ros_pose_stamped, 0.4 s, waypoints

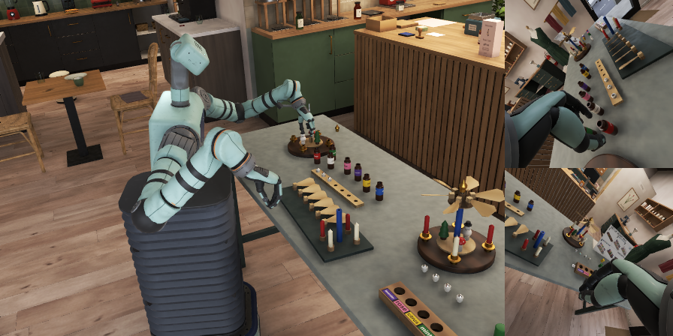R 321 -544 312, 0 0 -100, 100 -8 0, 0, tips 12 36 104, 18 44 105, 3 41 105. L 520 279 141, 0 0 -100, -63 77 0, 21, tips 13 -16 104, 13 -63 105, 6 -36 62. Base. Camera 308 -1555 928, -2 89 -45, 100 -3 -10
right_pose: {position: {x: 0.3212, y: -0.5437, z: 0.3115}, orientation: {x: -0.736, y: -0.677, z: -0.001, w: 0.001}}
right_gripper: {position: 0.0000}
right_thumb: {thumb_x: 0.0125, thumb_y: 0.0362, thumb_z: 0.1041}
right_index: {index_x: 0.0179, index_y: 0.0443, index_z: 0.1050}
right_middle: {middle_x: 0.0032, middle_y: 0.0413, middle_z: 0.1052}
left_pose: {position: {x: 0.5197, y: 0.2788, z: 0.1405}, orientation: {x: 0.336, y: -0.942, z: -0.001, w: 0.002}}
left_gripper: {position: 0.0210}
left_thumb: {thumb_x: 0.0129, thumb_y: -0.0160, thumb_z: 0.1041}
left_index: {index_x: 0.0126, index_y: -0.0626, index_z: 0.1049}
left_middle: {middle_x: 0.0057, middle_y: -0.0365, middle_z: 0.0619}
base: {forward: 0.0000, left: 0.0000, turn_left: 0.000}

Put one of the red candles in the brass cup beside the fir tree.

right_pose: {position: {x: 0.3203, y: -0.5451, z: 0.3111}, orientation: {x: -0.736, y: -0.677, z: -0.001, w: 0.002}}
right_thumb: {thumb_x: 0.0127, thumb_y: 0.0399, thumb_z: 0.1028}
right_index: {index_x: 0.0176, index_y: 0.0419, index_z: 0.1041}
right_middle: {middle_x: 0.0034, middle_y: 0.0400, middle_z: 0.1045}
left_pose: {position: {x: 0.5191, y: 0.2777, z: 0.1413}, orientation: {x: 0.337, y: -0.942, z: -0.002, w: 0.001}}
left_gripper: {position: 0.0215}
left_thumb: {thumb_x: 0.0130, thumb_y: -0.0156, thumb_z: 0.1041}
left_index: {index_x: 0.0131, index_y: -0.0631, index_z: 0.1049}
left_middle: {middle_x: 0.0057, middle_y: -0.0363, middle_z: 0.0612}
base: {forward: 0.0026, left: -0.1102, turn_left: -0.114}
